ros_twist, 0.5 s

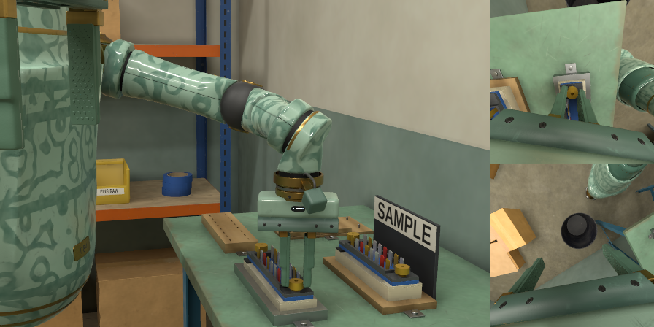R 341 -483 337, 0 0 -100, 0 100 0, 110. L 483 -23 60, 0 0 -100, -100 -8 0, 20. Base. Camera 528 -878 384, -14 97 -18, 99 14 1

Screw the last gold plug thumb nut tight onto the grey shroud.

right_twist: {linear: {x: 0.000, y: 0.000, z: 0.000}, angular: {x: 0.00, y: 0.00, z: 0.00}}
right_gripper: {position: 0.110}
left_twist: {linear: {x: 0.000, y: 0.000, z: 0.000}, angular: {x: 0.00, y: 0.00, z: 0.00}}
left_gripper: {position: 0.030}
cmd_vel: {linear: {x: 0.000, y: 0.000}, angular: {z: 0.000}}
